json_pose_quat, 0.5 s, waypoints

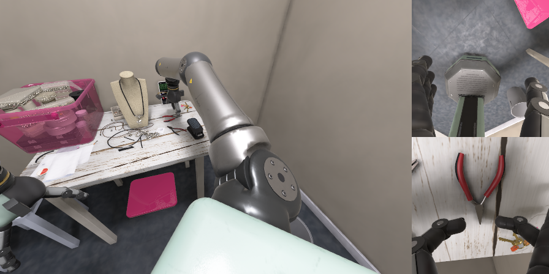R 589 -701 45, 12 -9 -99, 79 -60 15, 37, tips 0 -28 129, 23 99 132, 0 27 131, -23 103 129. L 483 -42 105, 0 0 -100, 0 -100 0, 126, tips 0 76 145, 23 -74 147, 0 -74 147, -23 -74 147. Camera 91 -80 478, 33 -70 -63, -90 -43 0
{"right": {"position": [0.589, -0.701, 0.045], "rotation": [0.065, 0.894, 0.442, 0.034], "gripper": 0.037, "thumb": [0.000, -0.028, 0.129], "index": [0.023, 0.099, 0.132], "middle": [0.000, 0.027, 0.131], "ring": [-0.023, 0.103, 0.129]}, "left": {"position": [0.483, -0.042, 0.105], "rotation": [0.001, -1.000, 0.000, 0.001], "gripper": 0.126, "thumb": [0.000, 0.076, 0.145], "index": [0.023, -0.074, 0.147], "middle": [0.000, -0.074, 0.147], "ring": [-0.023, -0.074, 0.147]}}

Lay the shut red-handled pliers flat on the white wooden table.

{"right": {"position": [0.563, -0.675, 0.110], "rotation": [0.064, 0.894, 0.442, 0.034], "gripper": 0.071, "thumb": [0.000, -0.047, 0.145], "index": [0.023, 0.102, 0.130], "middle": [0.000, 0.045, 0.146], "ring": [-0.023, 0.102, 0.130]}, "left": {"position": [0.483, -0.043, 0.105]}}
